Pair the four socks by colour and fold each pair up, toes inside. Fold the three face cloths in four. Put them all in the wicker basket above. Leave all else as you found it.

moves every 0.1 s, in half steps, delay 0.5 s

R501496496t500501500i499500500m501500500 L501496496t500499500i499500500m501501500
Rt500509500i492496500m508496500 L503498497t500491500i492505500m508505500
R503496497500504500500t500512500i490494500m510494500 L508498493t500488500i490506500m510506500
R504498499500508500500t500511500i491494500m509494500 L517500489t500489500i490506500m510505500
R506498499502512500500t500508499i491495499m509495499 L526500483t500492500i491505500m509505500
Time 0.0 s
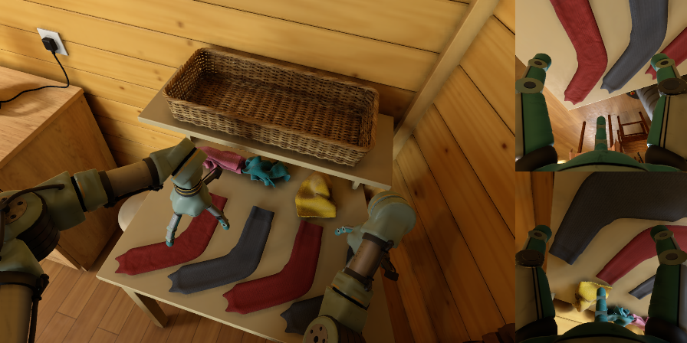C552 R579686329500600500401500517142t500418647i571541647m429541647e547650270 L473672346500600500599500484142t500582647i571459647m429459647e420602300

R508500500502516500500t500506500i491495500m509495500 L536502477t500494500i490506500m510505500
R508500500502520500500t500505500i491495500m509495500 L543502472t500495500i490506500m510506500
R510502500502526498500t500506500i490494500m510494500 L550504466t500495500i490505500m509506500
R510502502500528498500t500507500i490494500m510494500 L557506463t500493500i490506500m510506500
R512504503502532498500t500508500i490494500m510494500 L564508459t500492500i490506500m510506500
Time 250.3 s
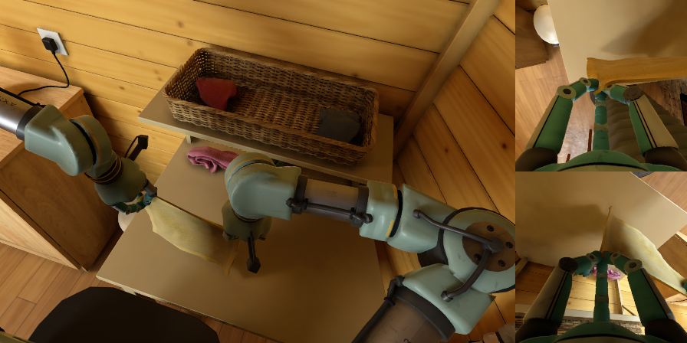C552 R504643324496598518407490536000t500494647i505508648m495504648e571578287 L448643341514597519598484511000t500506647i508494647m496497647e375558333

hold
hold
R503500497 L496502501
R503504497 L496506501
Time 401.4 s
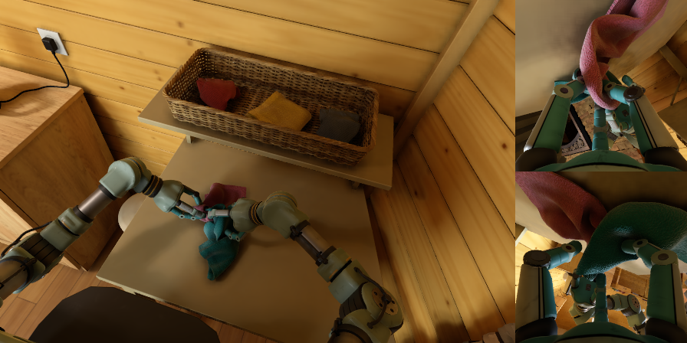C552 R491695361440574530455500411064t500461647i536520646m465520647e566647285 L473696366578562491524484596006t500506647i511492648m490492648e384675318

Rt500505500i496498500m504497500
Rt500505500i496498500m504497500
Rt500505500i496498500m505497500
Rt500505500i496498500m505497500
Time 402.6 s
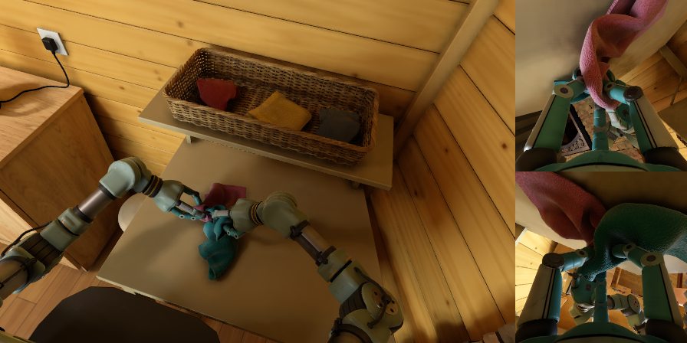C552 R491695361440574530455500411030t500480647i523513647m481511647e566647285 L473696366578562491524484596006t500506647i511492648m490492648e384675318

Rt500506500i495497500m505497500
Rt500506499i495497499m506496499
Rt500508499i494496499m507495499
Rt500503498i494496499m507495498
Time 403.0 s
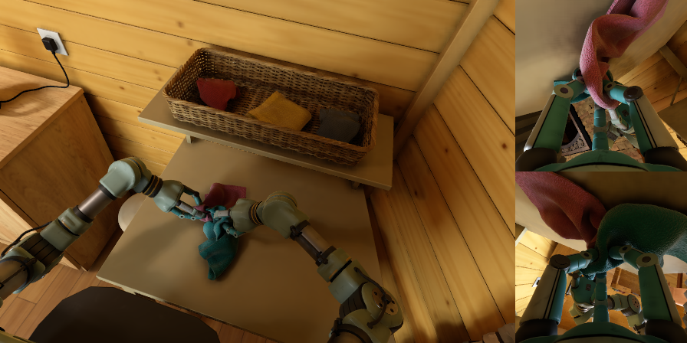C552 R491695361440574530455500411017t500487647i518511647m486508647e566647285 L473696366578562491524484596006t500506647i511492648m490492648e384675318

Ri494496499m503497498
Ri493495498
Rt500513494i488493493m513491492
Rt500526486i473485480m529483478
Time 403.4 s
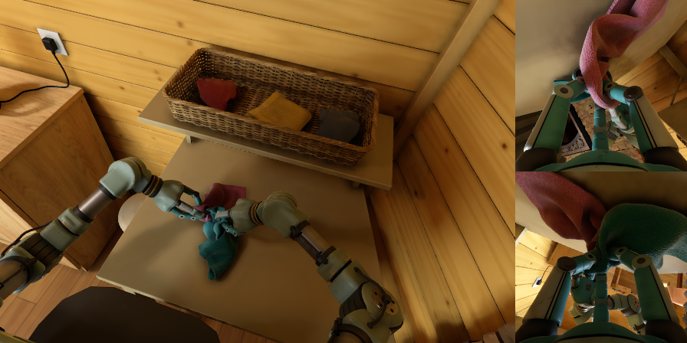C552 R491695361440574530455500411009t500491648i514509648m490507648e566647285 L473696366578562491524484596006t500506647i511492648m490492648e384675318

Rt500536474i462478463m540476460
Rt500537471i460476458m542474454
hold
Rm541474455
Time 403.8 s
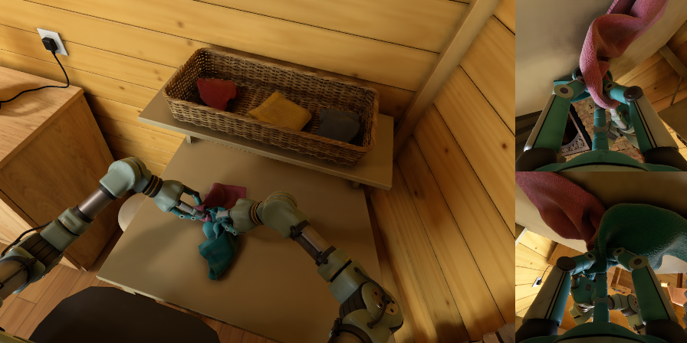C552 R491695361440574530455500411007t500490648i512507648m491506648e566647285 L473696366578562491524484596006t500506647i511492648m490492648e384675318

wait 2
R503496497 L498496500
R505494495 L496496499
R510494494 L494496501
R514492493 L494498501
R518490492 L492498500
R522488492 L490498500
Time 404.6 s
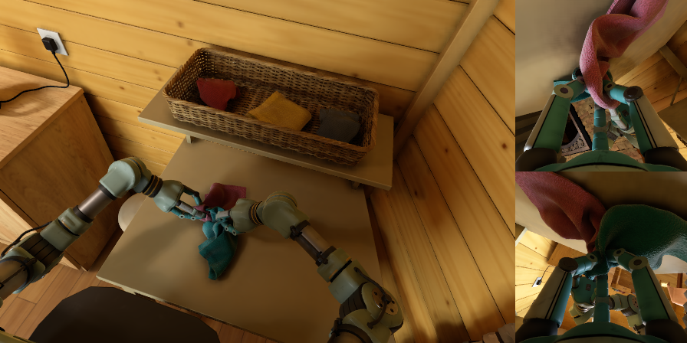C552 R491695361440574530455500411003t500494647i510508647m493507648e566647285 L473696366578562491524484596006t500506647i511492648m490492648e384675318

R523488491 L490498500
R524488491 L489496502
R523488491 L489496502
R520490492 L489496502
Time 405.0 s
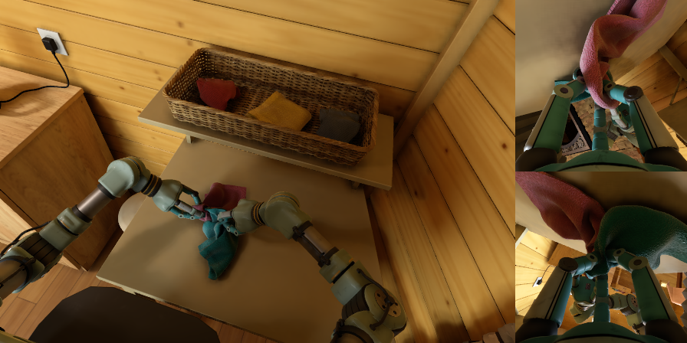C552 R493695360440574530455500411003t500494647i510508647m493507648e567647284 L472696367578562491524484596006t500506647i511492648m490492648e383675318

R516492493
R511494494 L494498499
hold
hold
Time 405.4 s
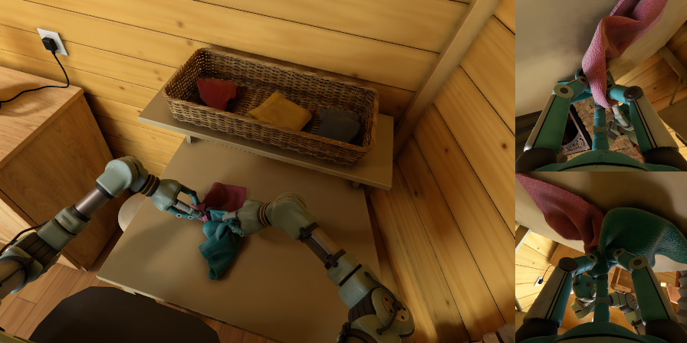C552 R496693359440574530455500411003t500494647i510508647m493507648e570646282 L471696367578562491524484596006t500506647i511492648m490492648e382675318

hold
R502496498
R505496497
R509496496
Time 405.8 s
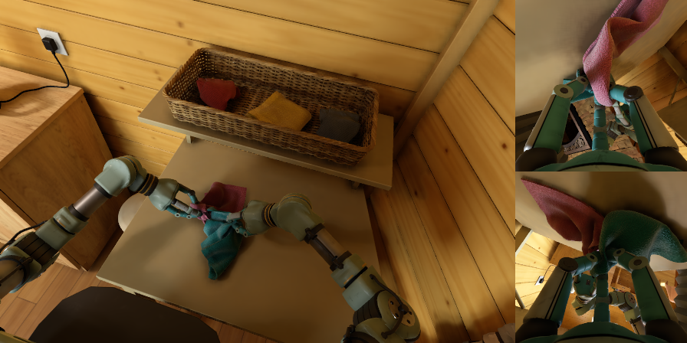C552 R499692358440574530455500411003t500494647i510508647m493507648e571645281 L470696367578562491525484596006t500506647i511492648m490492648e381674318

R511496494
R516496493
R516494493
R518494492
R518494494
R516496493
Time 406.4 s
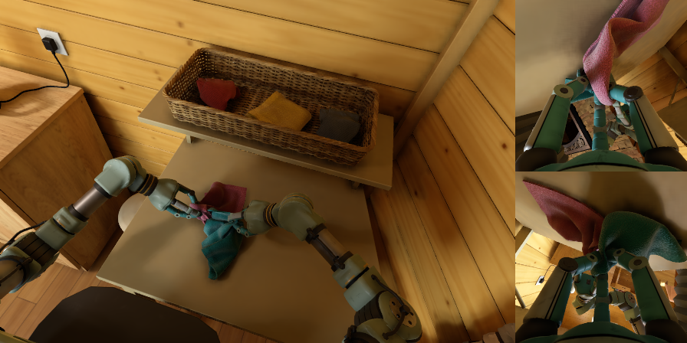C552 R500692358440574530455500411003t500494647i510508647m493507648e572645280 L470697367578562491525484596006t500505647i511492648m490492648e381674318

R511496494
R509496496
hold
hold
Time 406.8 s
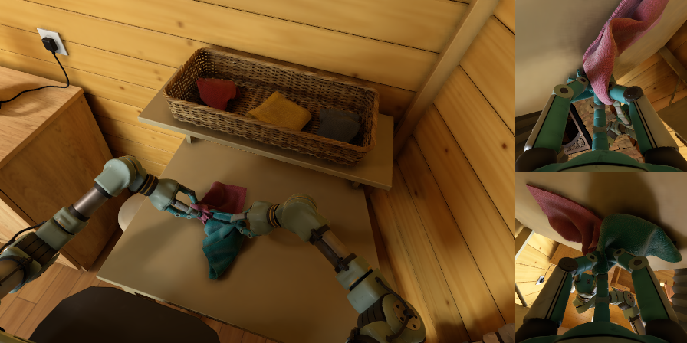C552 R502692357440574530455500411003t500494647i510508647m493507648e573644279 L470696367578562491525484596006t500505647i511492648m490492648e381674318

R509496498500500498500
R509496496
R513496495
R515496495
R518494494
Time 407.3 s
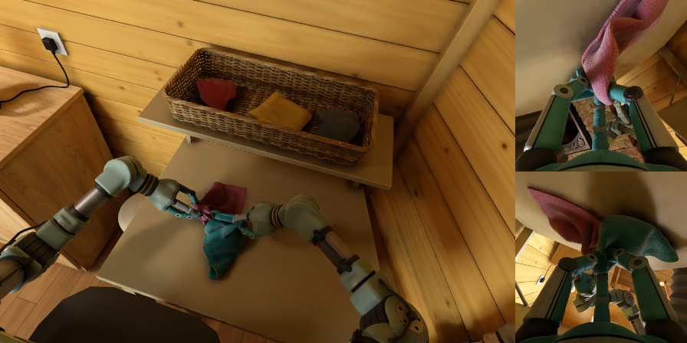C552 R503692357440574530455500411003t500494647i510508647m493507648e574644278 L470696367578562491525484596006t500505647i511492648m490491648e382674318

R518494494
R518494494
R515496495i461475459
hold
R513496497
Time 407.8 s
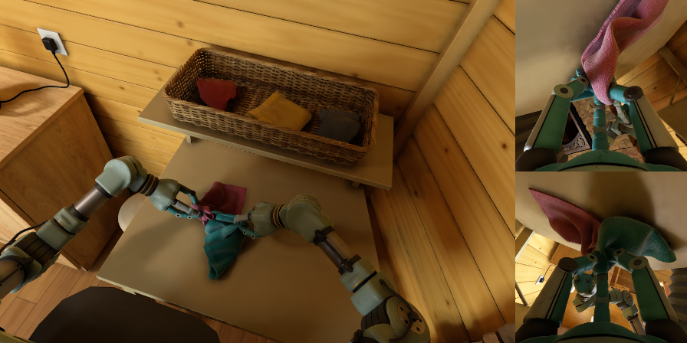C552 R504691357440574530456500410003t500494647i510508647m493507648e574644278 L470696367578562490525484595006t500505647i511492648m490491648e382674318

hold
hold
hold
R513496497
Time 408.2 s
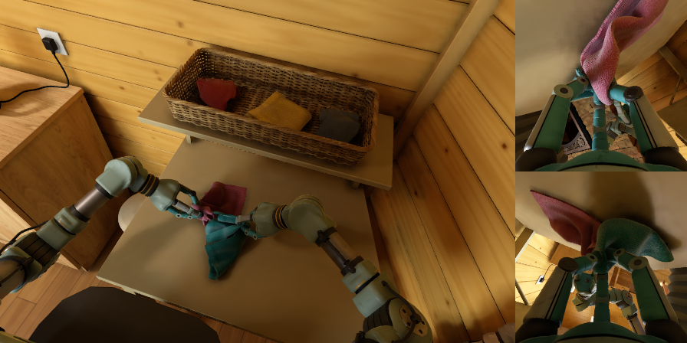C552 R505691356440574529456500410003t500494647i510508647m493507648e575644277 L471696367578562490525484595006t500505647i511492648m490491648e382674318

R517494496
R524494493
R528494492
R528494492 Li460525459
R526494493
R522494494 Lt500464471m536528459
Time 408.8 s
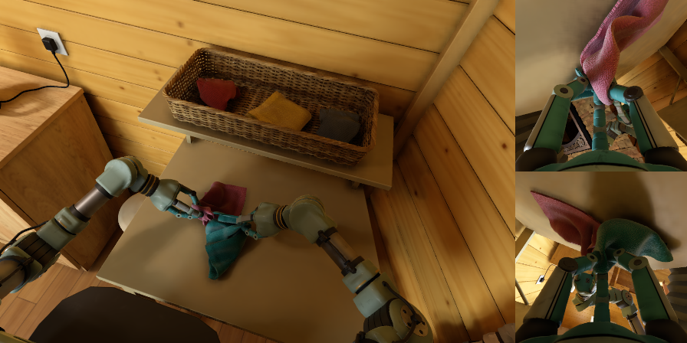C552 R506691356440574529456500410003t500494647i510508647m493507648e575644277 L471696367578562490525484595006t500505647i511492647m491491648e382674318

hold
hold
hold
R530494492 L474500507
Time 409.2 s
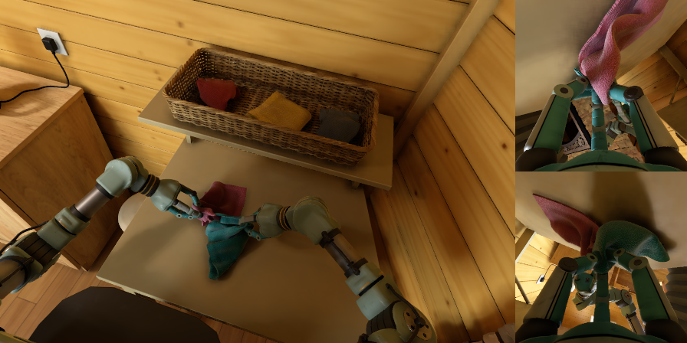C552 R508691355440574529456500410003t500494647i510508647m493507648e576643276 L471696367578561490525484595005t500506647i511492647m494490647e382675318

R543492489 L467500509
R543492489 L465500509
L469500510
Lm536529458
hold
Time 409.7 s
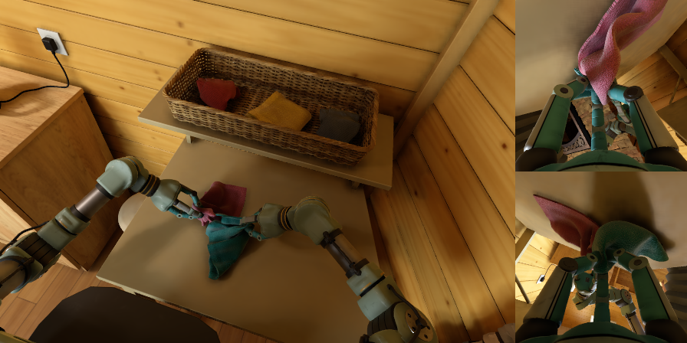C552 R508691355440574529456500410003t500494647i510508647m493507648e576643275 L471696367578561490525484595005t500506647i511492647m495490647e382675318

hold
hold
R526494495e509488496 L474502507
R521494496 L478502508
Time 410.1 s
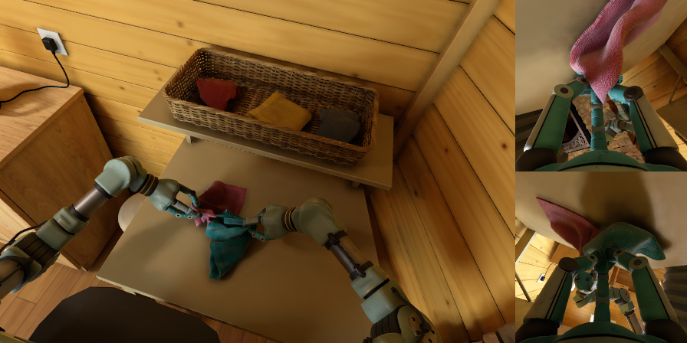C552 R510690354439574529456500410004t500494647i511508647m494508648e577643274 L471696367579561490525483595005t500506647i511492647m495489647e381674318

R515494499 L482502506
R508494502 L487500505e504500501
R499494504 L491498502
R493494505 L494498501
R489496506 L496496499
R485496505 L496496499
R485496503498502500500 L497494497m534529459
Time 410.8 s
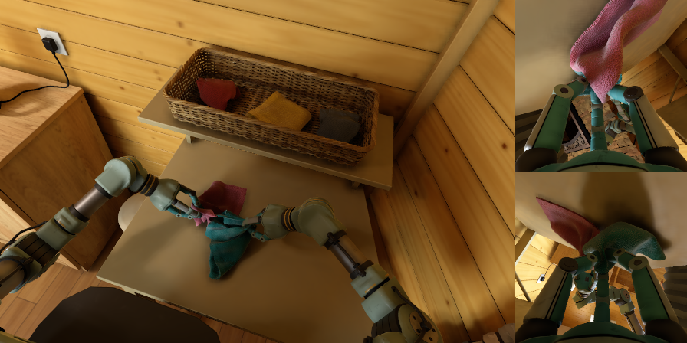C552 R510690354439574529456500410004t500494647i511508647m494508648e578642274 L471696367579561490525484596005t500506647i511492647m495489647e382675318

R484494501498504502500
R484494501495504503500 L494492499500500500500m533529460
R482494500492506507500 L492492498
R482494500490510508500 L490490498m531529461
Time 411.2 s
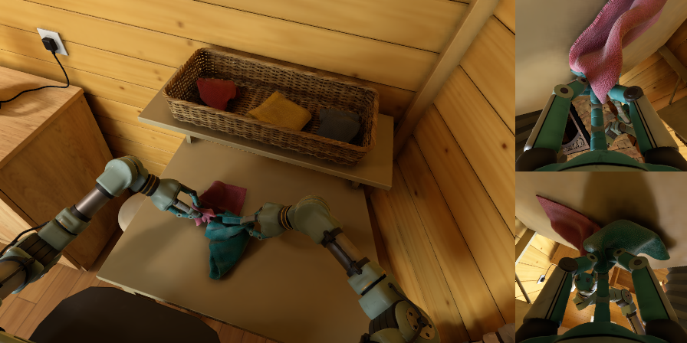C552 R508690355440575529456500410003t500494647i511508647m494508648e576642276 L471696367578562491524484596005t500506647i511492647m496488646e383675318

R482492500488512510500 L488488497498500498500
R482492500485514511500 L486488497m529530462
R482490500483516513500 L484486497498502498500m528530464
R480490500481518514500 L484486499
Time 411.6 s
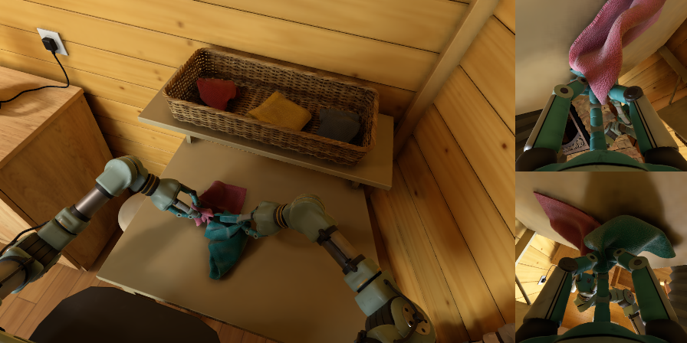C552 R505690356440575529454498411003t500494647i511508647m494508648e575642277 L471695367578562491524484596005t500506647i511492647m499488645e382675318

R480490500480520516500 L484486499498502498500
R480490500478520518500 L484484499
R482490498475522519500 L482484498497502497500
R482488498475522521500 L480484498
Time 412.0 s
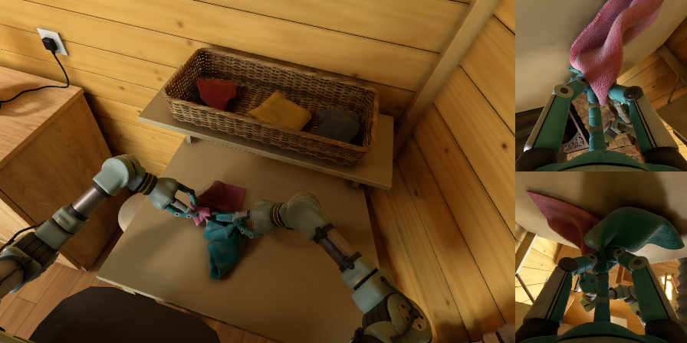C552 R502689356438573528450490414003t500494647i511508647m494508648e574642279 L470694367579561491524484596005t500506647i511492647m502488644e381674318

R482488498473524521500 L480484500497502497500
R484488499473524521500 L480484500
R484488499471526522500 L480482500498502498500
R484488497473526523500 L480482500498502498500
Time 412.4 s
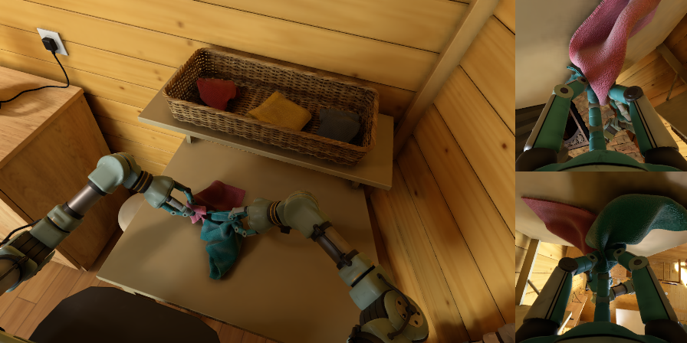C552 R499688357435571527442476422003t500494647i511508647m495508648e573642280 L467692367579560490525485596005t500506647i511492647m502488644e379673319

R484488497471526522500 L478482499497502497500
R484488497473526523500 L478484499497500495500
R486488497471526522500 L478484497
R486488497473526523500 L480484498497500497500
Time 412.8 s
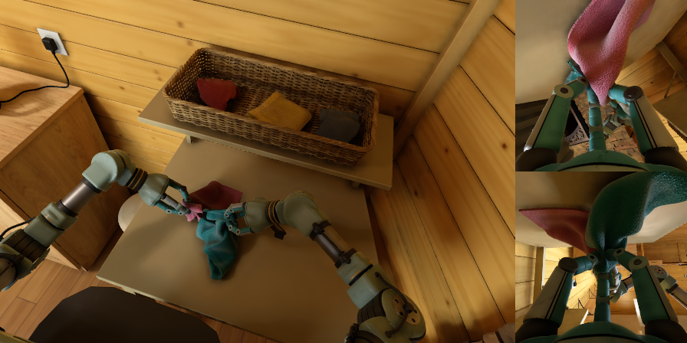C552 R496687357430567525437458435003t500494647i511508647m495508648e572643281 L464690367580559488525486596005t500506647i511492647m502488644e376672319

R488488497473526521500e500498500 L480484500497502497500
R489488496473524521500e502496498 L480484500
R491488496473524519500 L480484500498502498500
R491490496475522519500 L480486500498502498500
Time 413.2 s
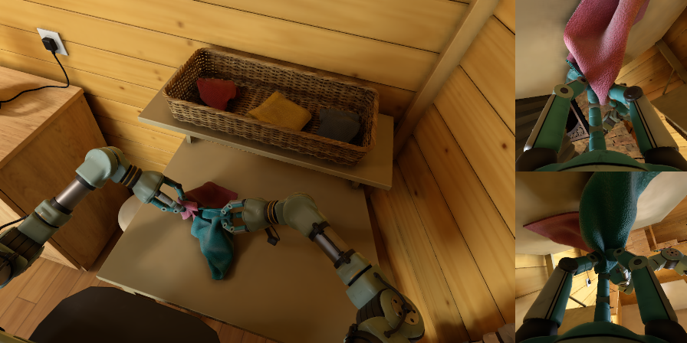C552 R493685357425562525435440453003t500494647i511507647m495508648e572643281 L461688367581558486525487596005t500506647i511492647m502488644e373670319

R493490496478522518500 L480486500
R493490496478520516500 L482488500498502498500
R495490497481520514500 L484488501498500498500
R497492497483516513500 L484488501498500498500
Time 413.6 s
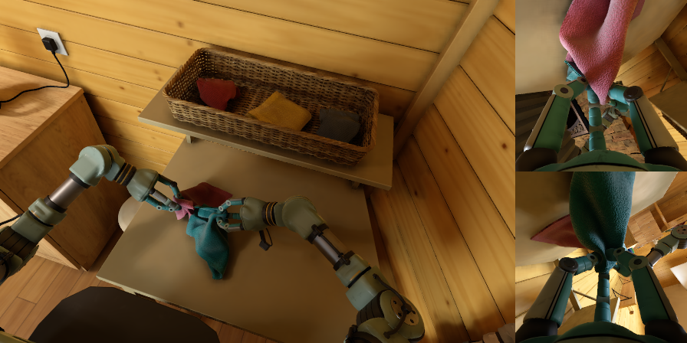C552 R490683357422556527438426473003t500494647i512507647m496508647e572643280 L458685367582556485526488596005t500506647i511492647m502488644e371669319

R498492498485516513500 L484490501
R500494498487512512500 L486490499
R501494496488512508500 L488492499498502500500
R503496497493508505500
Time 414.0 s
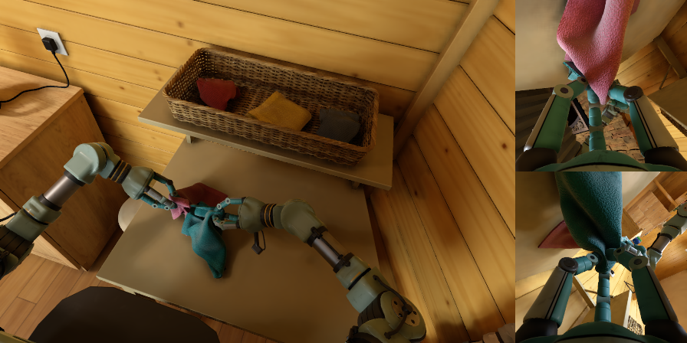C552 R488682357419552529444418491003t500494647i512507647m496509647e573643280 L455684367582555484526489596005t500506647i511492647m502488644e369668319

R503496497495506503500 L492494500
hold
hold
hold
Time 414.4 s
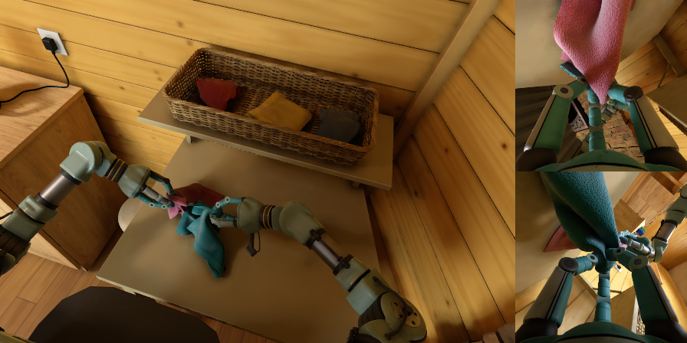C552 R487681357418548531450413504003t500494647i512507647m497509647e573644279 L453682367583554484526489596005t500506647i511493647m502488644e367667319

hold
R507498497
L494498499
hold
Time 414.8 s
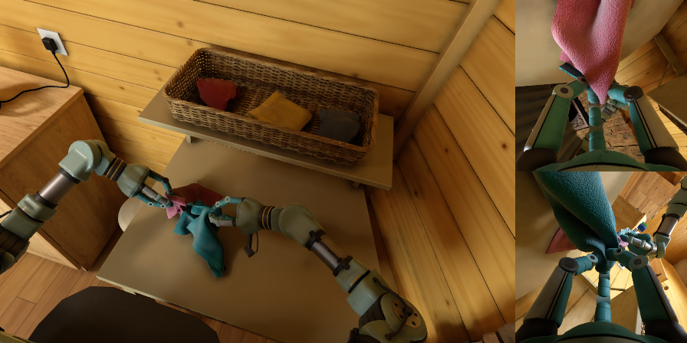C552 R486680357418547532453412509003t500494647i512507647m497509647e573644279 L453682367583554483527490596005t500506647i511493647m502488644e367667320

R502500498
R496502499
R487504501
R481506504
R474508507
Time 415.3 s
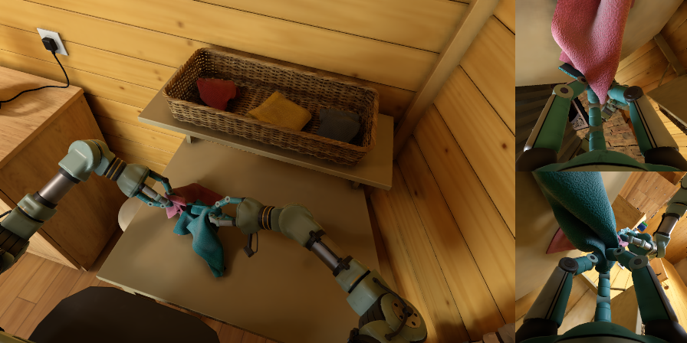C552 R486680357418547532453412509003t500494647i512507647m497509647e573644279 L453682367583554483527490596005t500506647i511493647m502488644e367667320

R472508506
R474506505
R481504504
R487502501
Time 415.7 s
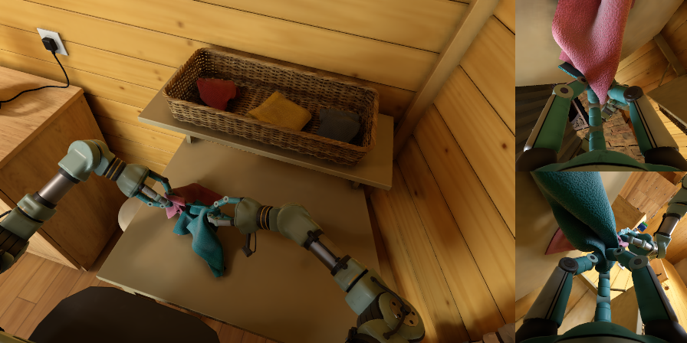C552 R485681357418547532453412509003t500494647i512507647m497509647e573644280 L452682367583554483527490596005t500506647i511492647m503488644e367667319

hold
hold
hold
Rt500534473m537472457
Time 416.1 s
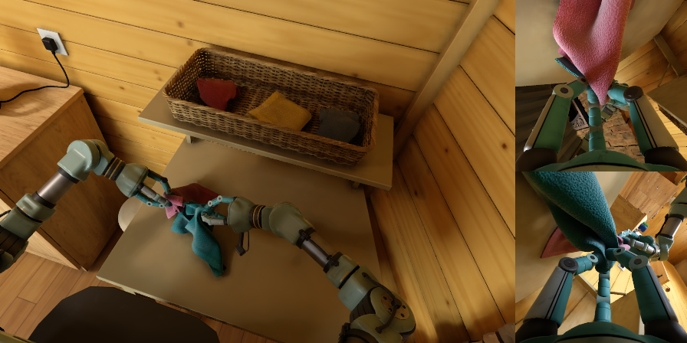C552 R481683358418547532453412509003t500494647i512507647m497509647e570645282 L452682367583554483527490596005t500506647i511492647m503488643e367667319

R500496498t500522483i469482473m526478472
Rt500494496i495497493m498494493
Rt500473500i518511499m473509499
Rt500467500i523515500m467513500
Rt500469501i526517502m467516501
Rt500487500i514509501m476512499
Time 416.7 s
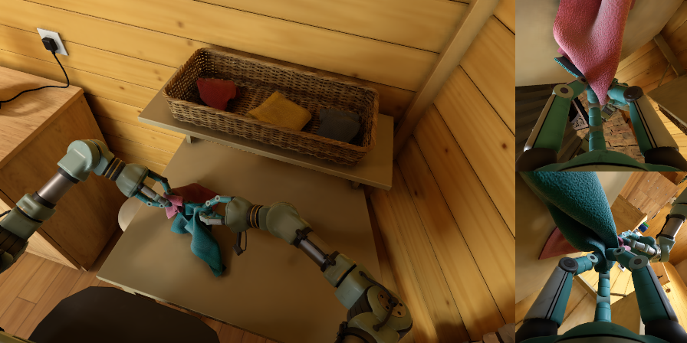C552 R479683359418547532453412509003t500494647i512507647m497508647e569646283 L452682367583554483527490596005t500506647i511492647m503488643e367667319

Rt500498500i504502500m493504500
Ri498499500m503499500
Rt500502500m507497501
hold
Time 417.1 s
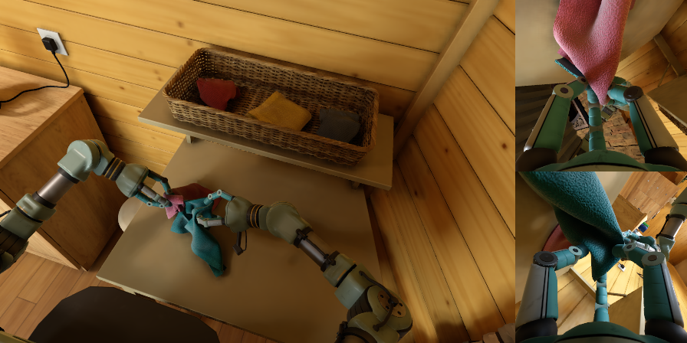C552 R479683359418547532453412509049t500466646i528516646m473516646e569646283 L452682367583554483527490596005t500506647i511492647m503488643e367667319

hold
hold
hold
hold
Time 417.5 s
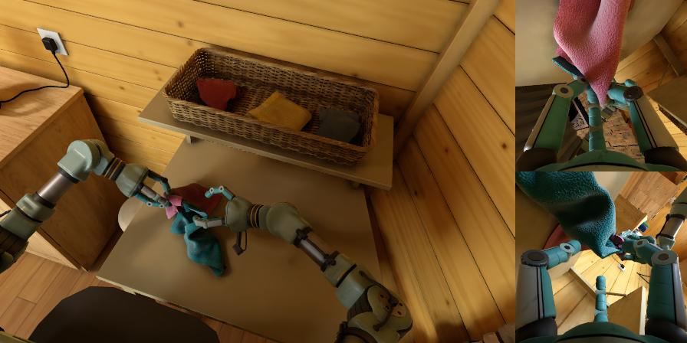C552 R479683359418547532453412509068t500459646i536521646m461522646e569646283 L452682367583554483527490596005t500506647i511492647m503488643e367667319

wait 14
R501496496
R503494497
R507488495
R511482494
R516476491
R519470490
R521468488
R523466489
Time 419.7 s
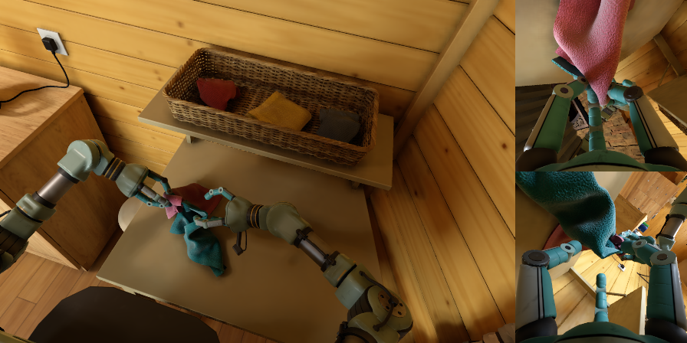C552 R480683359418547532453412509065t500460646i535520646m465520646e569646283 L452682367583554483527490596005t500506647i511492647m503488643e367667319

R521468488
R519468490
R512472490
R510478494e508482502
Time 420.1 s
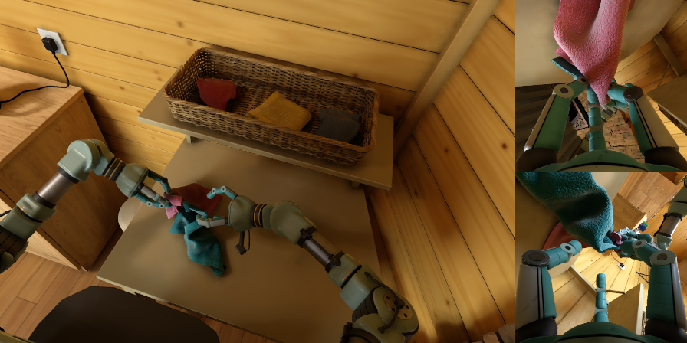C552 R482680358418547532453412509065t500460646i535520646m465520646e571644282 L452682367583554483527490596005t500506647i511492647m503488643e367667319

Re503488503
hold
hold
hold
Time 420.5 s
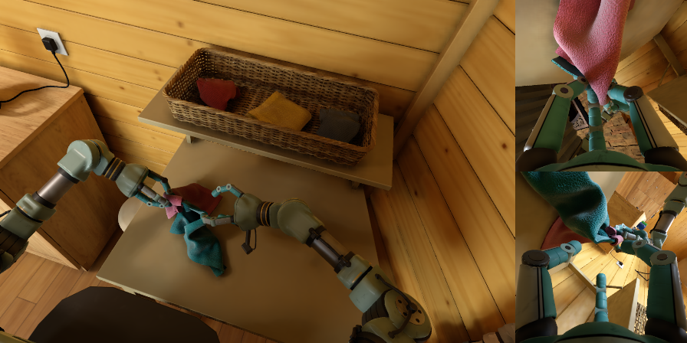C552 R485676357418547533453412509065t500460646i535520646m465520646e574641280 L452682367583554483527490596005t500506647i511492647m503488643e367667319

R498494498498502500500
R497490497494504501500
R494488499492508500500
R494488499488510499500
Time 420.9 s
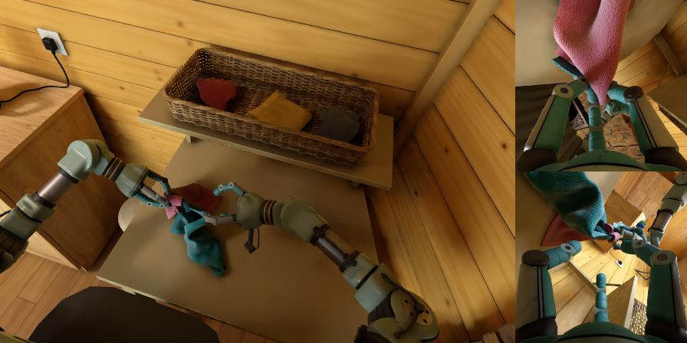C552 R487673356418547532453412509065t500460646i535520646m465520646e576638279 L452682367583554483527490596005t500506647i511492647m503488643e367667319

R492490498486514499500
R492488500482516500500
R490488500480520500500
R488488499475522501500
R486488499473524500500
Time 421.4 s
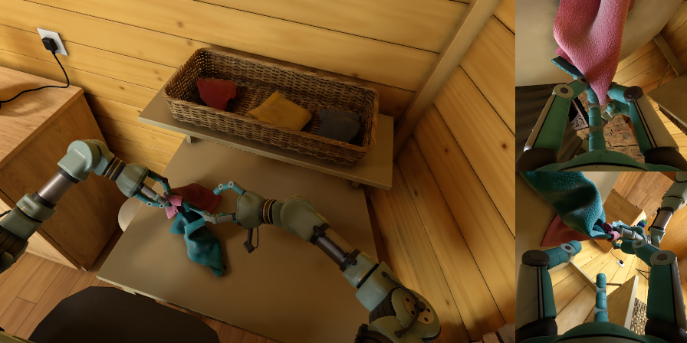C552 R486672356419548533453412512065t500460646i535520646m465520646e576637280 L452682367583554483527490596005t500506647i511492647m503488643e367667319

R486490499471524500500
R485490501471526500500
R484490501469528500500
R484490501467530499500
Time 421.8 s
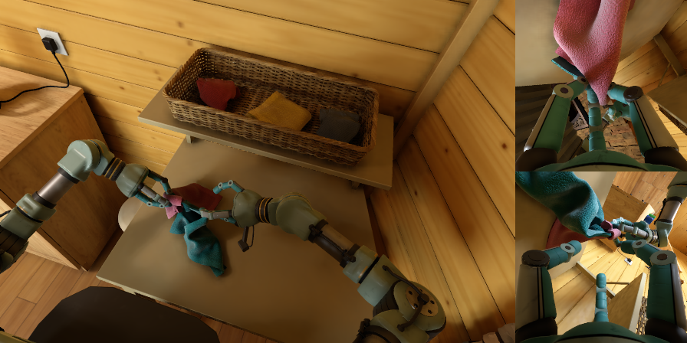C552 R485670356422551535455414525065t500460646i535520646m465520646e576632282 L452682367583554483527490596005t500506647i511492647m503488643e367667319

R482490500465530501500
R484490501465530501500
R484492501465530501500
R484492501465532499500
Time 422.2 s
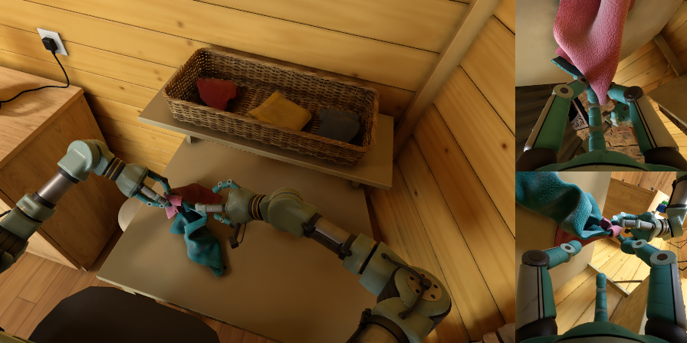C552 R483669357427557537460420544065t500460646i535520646m465520646e576624286 L452682367583554483527490596005t500506647i511492647m503488643e367667319

R484492501465532499500
R484490501467530499500
R484492501467528501500
R485492501469528500500
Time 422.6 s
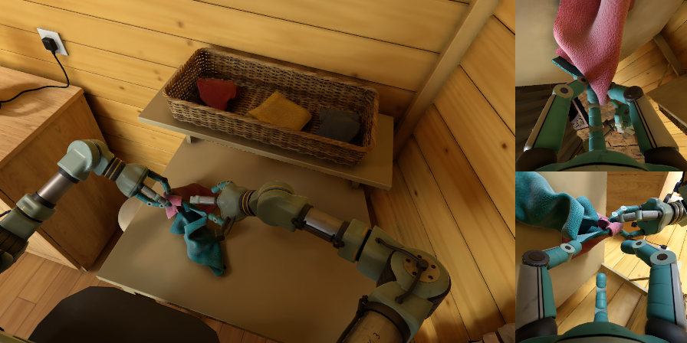C552 R480668357433564537469430564065t500460646i535520646m465520646e573617291 L452682367583554483527490596005t500506647i511492647m503488643e367667319

R485492501471526500500
R487494501473526500500e468466526
R488494499475524501500
R490494500477520501500
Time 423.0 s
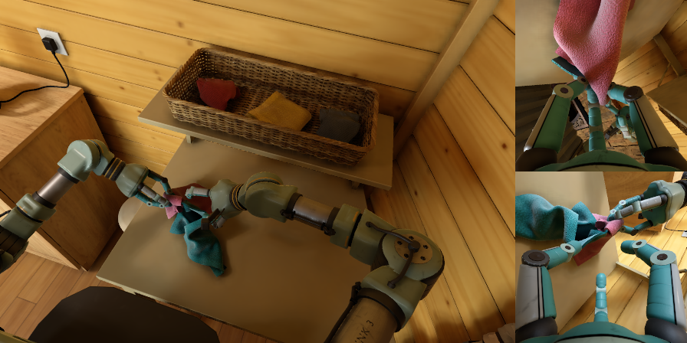C552 R478668358440571535481444581065t500460646i535520646m465520646e569610296 L452682367583554483527490596005t500506647i511492647m503488643e367667319

R490494500480518500500
R492496500482514500500
R494496499486512499500
R497498497490510500500
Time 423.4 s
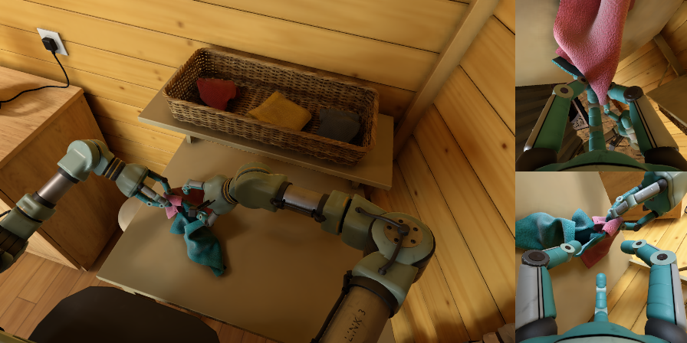C552 R476667358445577531495459591065t500460646i535520646m465520646e564605300 L452682367583554483527490596005t500506647i511492647m503488643e367667319

R497496497
R498496498496504499500
hold
hold
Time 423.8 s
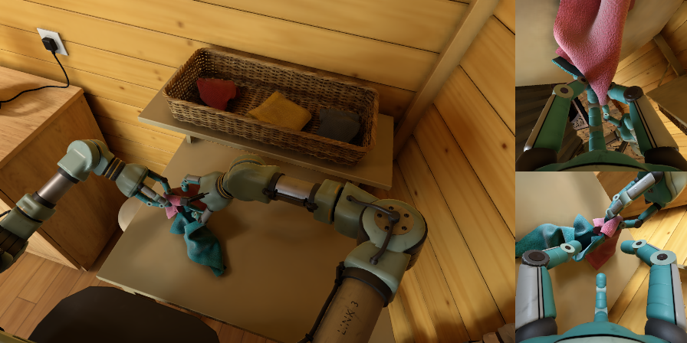C552 R474666359448581527505471596065t500460646i535520646m465520646e560600303 L452682367583554483527490596005t500506647i511492647m503488643e367667319

hold
hold
hold
R502508502495504505500i499499500m501499500
